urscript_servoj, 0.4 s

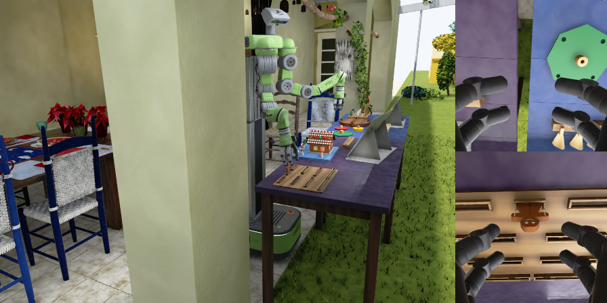R joints 58 -18 55 63 155 113 -3, 350 -524 885, 25 0 -97, 1 100 0, 68, tips 18 -42 147, 18 42 146, -18 42 146, -18 -41 146. L joints 44 -7 68 53 118 150 -16, 397 500 999, 0 0 -100, -1 100 0, 46, tips 18 31 131, 18 -31 131, -18 -30 131, -18 31 131. Torso joints 794. Base. Camera 889 -2220 1447, -46 84 -27, 88 47 -4
servoj([1.0058, -0.3137, 0.9679, 1.1020, 2.7036, 1.9769, -0.0457]) # right
rq_move(117) # right
set_thumb([0.018, -0.042, 0.147]) # right
set_index([0.018, 0.042, 0.146]) # right
set_middle([-0.018, 0.042, 0.146]) # right
set_ring([-0.018, -0.041, 0.146]) # right
servoj([0.7689, -0.1217, 1.1804, 0.9218, 2.0650, 2.6210, -0.2726]) # left
rq_move(162) # left
set_thumb([0.018, 0.031, 0.131]) # left
set_index([0.018, -0.031, 0.131]) # left
set_middle([-0.018, -0.030, 0.131]) # left
set_ring([-0.018, 0.031, 0.131]) # left
set_torso([0.794])
set_base([0.000, 0.000, 0.0000])

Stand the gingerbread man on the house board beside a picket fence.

servoj([1.0162, -0.3143, 0.9579, 1.1067, 2.7235, 1.9589, -0.0444]) # right
set_ring([-0.018, -0.042, 0.146]) # right
servoj([0.7687, -0.1249, 1.1827, 0.9241, 2.0638, 2.6212, -0.2731]) # left
set_middle([-0.018, -0.031, 0.131]) # left
set_base([0.000, 0.000, 0.0002])
